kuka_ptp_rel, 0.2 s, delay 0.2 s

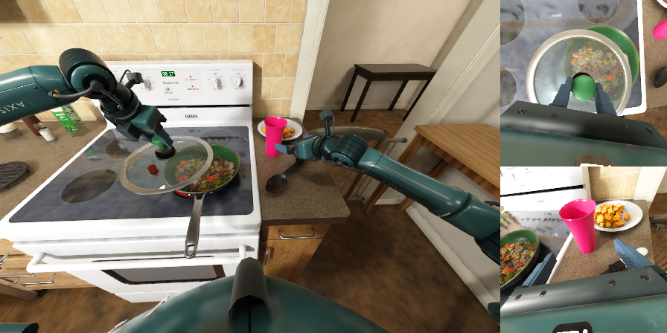R joints 53 48 -59 106 -145 41 36, 607 -146 1034, 81 41 -43, 45 -89 0, 110. L joints 101 59 -89 108 -96 77 35, 519 248 1100, 41 -10 -90, -26 -96 -1, 40. Torso joints 434. Base. Head 0 42. Camera 113 0 1368, 74 0 -67, 0 -100 0

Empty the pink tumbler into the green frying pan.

R: PTP_REL {A1 0.21, A2 -0.64, A3 -0.13, A4 -0.78, A5 -0.01, A6 -0.07, A7 -0.25}
L: PTP_REL {A1 -0.12, A2 0.42, A3 0.06, A4 -0.53, A5 0.27, A6 -0.01, A7 -0.98}
L: GRIP(33.8)
